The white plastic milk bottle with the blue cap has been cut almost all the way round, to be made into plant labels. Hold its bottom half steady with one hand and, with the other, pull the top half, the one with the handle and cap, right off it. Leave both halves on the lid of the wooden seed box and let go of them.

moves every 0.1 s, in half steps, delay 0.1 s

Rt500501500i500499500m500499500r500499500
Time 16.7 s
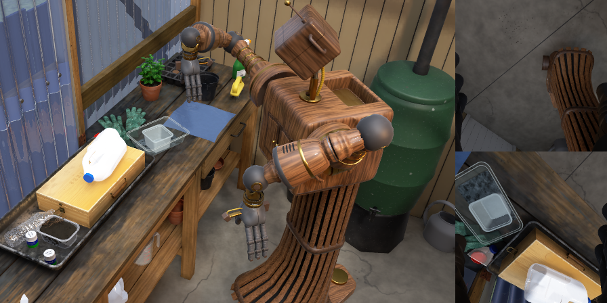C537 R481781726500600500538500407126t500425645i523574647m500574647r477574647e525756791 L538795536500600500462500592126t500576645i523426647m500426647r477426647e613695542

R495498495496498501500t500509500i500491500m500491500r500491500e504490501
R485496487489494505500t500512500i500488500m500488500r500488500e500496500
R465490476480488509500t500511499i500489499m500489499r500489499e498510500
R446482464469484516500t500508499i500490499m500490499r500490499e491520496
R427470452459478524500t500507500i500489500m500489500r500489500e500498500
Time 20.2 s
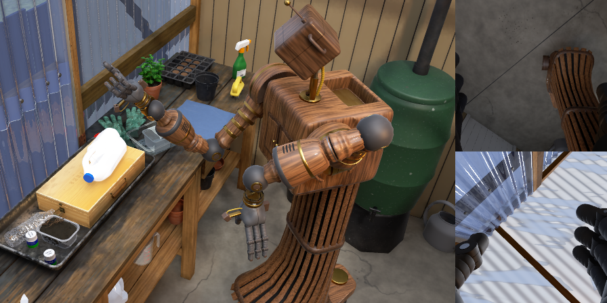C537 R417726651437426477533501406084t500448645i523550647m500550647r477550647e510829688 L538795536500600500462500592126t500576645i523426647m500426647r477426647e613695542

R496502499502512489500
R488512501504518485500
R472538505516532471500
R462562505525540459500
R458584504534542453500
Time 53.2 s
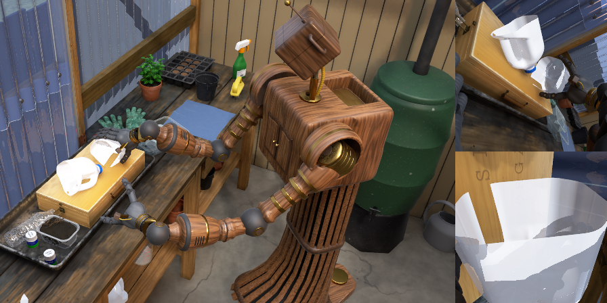C537 R406833687429563530438423515126t500422643i523577645m500576646r477576646e517837698 L428820594432511572535418545126t500576645i523426646m500426646r477426647e548824582

Rt500493496r500502499
Rm500501499
Rt500494496
L501500498
Rt500496498
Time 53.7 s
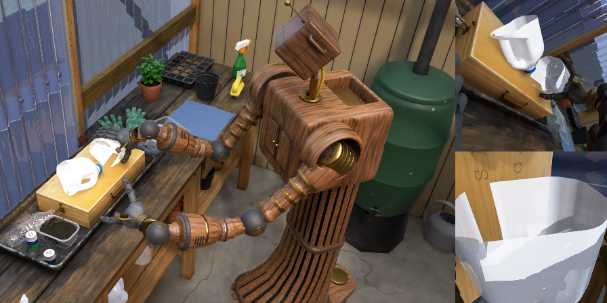C537 R406833687429564530438423515126t500419641i523578644m500577644r477578644e517837698 L428820594432511572535418545126t500576645i523426646m500426646r477426647e548824582

R510496498 L502498500
R517488494t500498500
R527476483t500501501 L501498498
R538464476t500504503
R548456476
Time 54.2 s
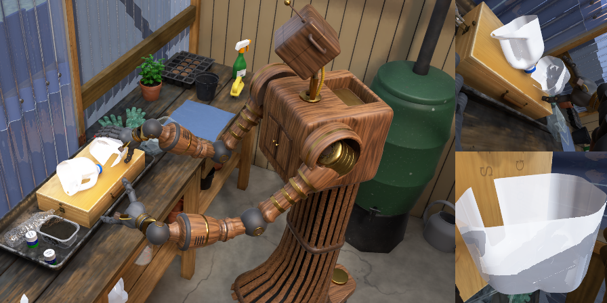C537 R411829685429564530438423515126t500417640i523578644m500578644r477578644e520838694 L428820594431511572534418546126t500576645i523426646m500426646r477426647e548824582

R552452477t500503502
R551454479
R546462485
R533474492 L499500502
R521482495
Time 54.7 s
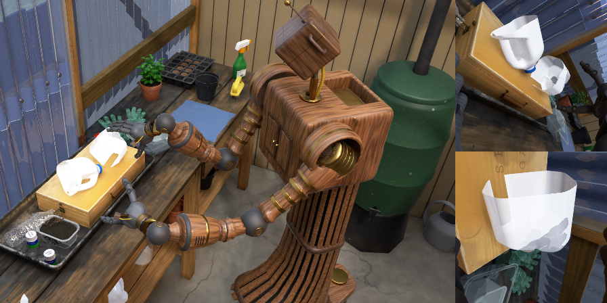C537 R424817679429563530438423515126t500420642i523578644m500578644r477578644e525838683 L428820594431511572535418546126t500576645i523426646m500426646r477426647e548824582

hold
hold
R500498502 L500500500
hold
hold
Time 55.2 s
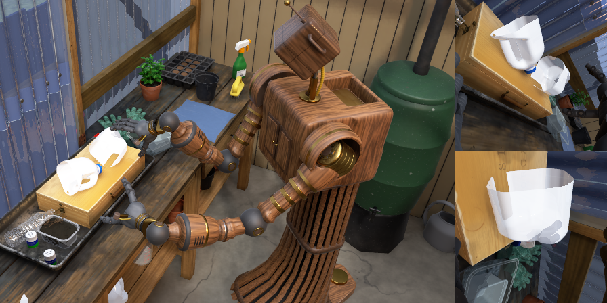C537 R425816679429564530438423515126t500420642i523578644m500578644r477578644e526838682 L428820594431511572534418546126t500576645i523426646m500426646r477426647e548824582

R502498500 L504496499
R500500502 L500498502
L497500503
hold
hold
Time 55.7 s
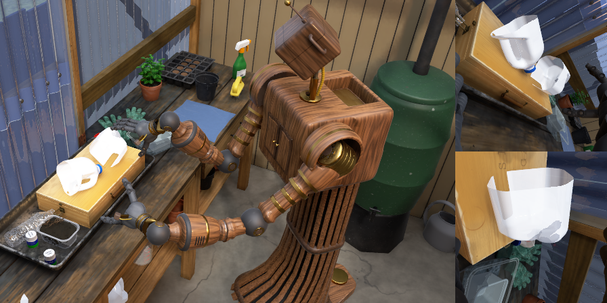C537 R426816679429563530438423515126t500420642i523578644m500578644r477578644e526838682 L428820594432511572535418546126t500576645i523426646m500426646r477426647e548824582

hold
hold
hold
R500500498 L501500498
hold
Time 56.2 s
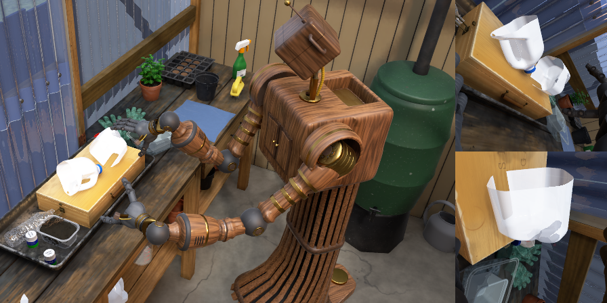C537 R426816679429563530438423515126t500420642i523578644m500578644r477578644e526838682 L428820594432511572535418545126t500576645i523426646m500426646r477426647e548824582

hold
L502498501
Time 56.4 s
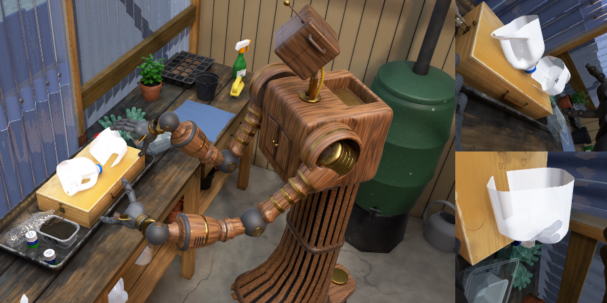C537 R426816679429563530438423515126t500420642i523578644m500578644r477578644e526837682 L428820594432511572535418545126t500576645i523426646m500426646r477426647e548824582

R500500498 L501500498
hold
R500500500
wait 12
L503496503
L499498504
done
